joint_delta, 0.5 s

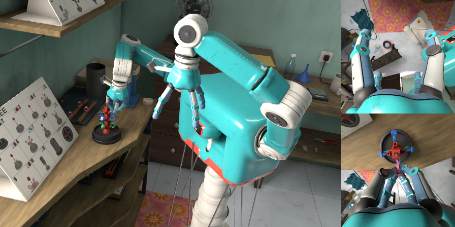R joints 90 82 -67 127 101 -99 -95, 374 -317 973, 6 -17 -98, -94 32 -11, 2, tips 0 -6 124, 9 0 123, 0 9 124, -7 0 124. L joints 140 57 -92 71 -47 115 -41, 413 204 1260, 0 0 -100, 0 -100 0, 126, tips 0 73 123, 73 0 123, 0 -73 123, -73 0 123. Torso joints 354. Base. Camera 864 817 1679, -49 -72 -49, -85 51 10

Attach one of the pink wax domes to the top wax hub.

R494503498498494504494498t500507497i494498497m502492496r509500495 L500500500500500500500500
